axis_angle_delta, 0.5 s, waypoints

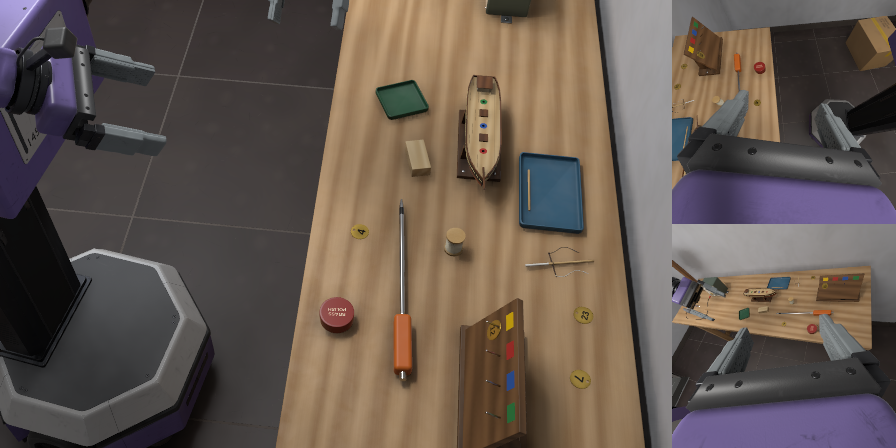R 413 -175 476, 70 46 -54, 48 -87 -12, 94. L 490 200 330, 5 -78 -63, -99 6 -16, 94. Base. Camera 804 -774 1170, -16 58 -80, 96 27 1

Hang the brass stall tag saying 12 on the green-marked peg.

right position: 0.3 0.3 -0.1
left position: 0.2 0.3 -0.1
base: 5.2 0.6 12.4
